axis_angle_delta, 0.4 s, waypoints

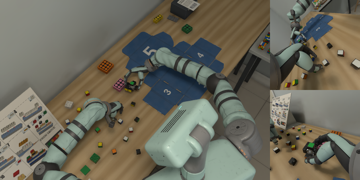R 613 -99 57, -43 58 -69, 81 59 -1, 50, tips 13 6 105, 20 69 105, 6 69 105. L 499 38 60, -10 -5 -99, -45 89 0, 17, tips 12 -19 104, 12 -60 105, 6 -36 62. Base. Camera -49 247 1185, 47 -26 -84, -49 -87 -1

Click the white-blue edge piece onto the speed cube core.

right position: -2.9 -0.1 -0.8; rotation: 0.26 -0.60 0.76 0.7; gripper: 3.5; thumb: 0.1 2.7 -0.4; index: -0.1 -1.4 -0.2; middle: -0.2 -1.3 -0.3
left position: -0.6 -0.3 -2.3; gripper: 1.7; thumb: 0.0 0.0 0.0; index: 0.0 0.0 0.0; middle: 0.0 0.0 0.0
base: 0.0 0.0 0.0
